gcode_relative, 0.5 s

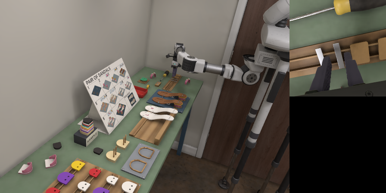R 750 -250 51, 0 2 -100, 0 -100 -2, 24. Base. Camera 373 1486 761, 29 -83 -47, -92 -38 11

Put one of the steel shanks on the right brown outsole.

G91 G1 X-1.8 Y-1.1 Z-17.4 A-0.4 B-0.3 C0.0 S24.0
